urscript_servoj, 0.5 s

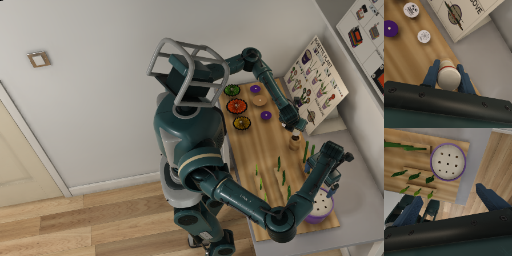R joints 103 56 -95 102 104 -92 24, 449 -257 302, -5 10 -99, 36 -92 -11, 110. L joints 86 22 -103 97 59 -91 123, 504 121 159, 35 33 -88, 70 -72 0, 33. Torso joints 468. Base. Camera 5 -1004 1609, 2 65 -76, 98 -15 -10
servoj([1.7957, 0.9847, -1.6573, 1.7728, 1.8196, -1.6051, 0.4193]) # right
rq_move(0) # right
servoj([1.4934, 0.3916, -1.7957, 1.6977, 1.0361, -1.5907, 2.1476]) # left
rq_move(177) # left
set_torso([0.468])
set_base([0.000, 0.000, 0.0000])

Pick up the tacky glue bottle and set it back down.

servoj([1.4194, 0.3717, -1.8266, 1.6451, 0.9688, -1.5390, 2.1606]) # left
rq_move(189) # left
